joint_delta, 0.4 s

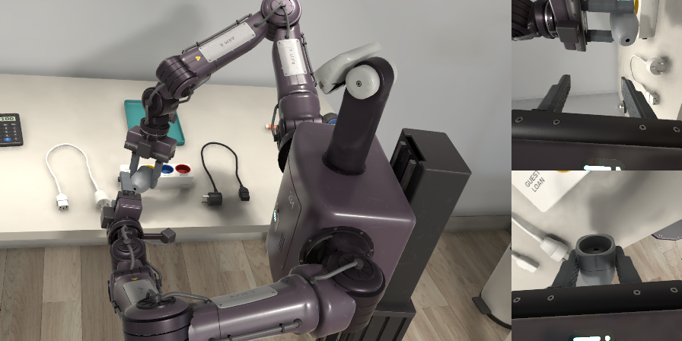R joints -12 126 4 125 -49 24 71, 406 -318 94, 10 15 -98, -93 36 -4, 45. L joints 91 22 -125 103 34 1 -17, 451 -192 150, 17 -99 0, 17 3 -98, 69. Torso joints 622. Camera 395 827 957, -18 -80 -57, -98 9 19

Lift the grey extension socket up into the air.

R458574583446551573334490 L498495502497498497501500
